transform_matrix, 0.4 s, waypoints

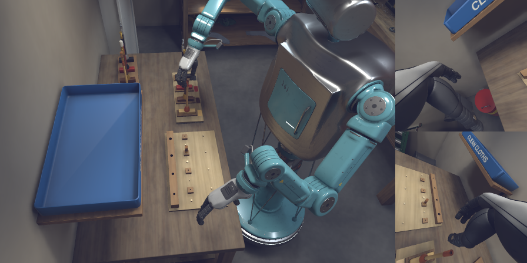R 380 -323 261, 3 2 -100, 89 45 3, 35, tips 16 22 125, 24 71 125, 6 72 125. L 537 247 292, 0 0 -100, -100 0 0, 96, tips 15 12 123, 21 -106 124, 4 -106 125. Base. Camera 782 552 1104, -30 -56 -77, -90 43 4
right matrix: -0.448 0.894 0.027 0.380 0.894 0.447 0.021 -0.323 0.006 0.033 -0.999 0.261; gripper: 0.035; thumb: 0.016 0.022 0.125; index: 0.024 0.071 0.125; middle: 0.006 0.072 0.125
left matrix: 0.000 -1.000 -0.003 0.537 -1.000 0.000 0.003 0.247 -0.003 0.003 -1.000 0.292; gripper: 0.096; thumb: 0.015 0.012 0.123; index: 0.021 -0.106 0.124; middle: 0.004 -0.106 0.125
base: 0.000 0.000 0.000

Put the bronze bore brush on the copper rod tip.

right matrix: -0.403 0.915 0.016 0.428 0.915 0.403 0.007 -0.217 0.000 0.018 -1.000 0.177; middle: 0.006 0.071 0.125
left matrix: 0.000 -1.000 -0.003 0.537 -1.000 0.000 0.002 0.247 -0.002 0.003 -1.000 0.292
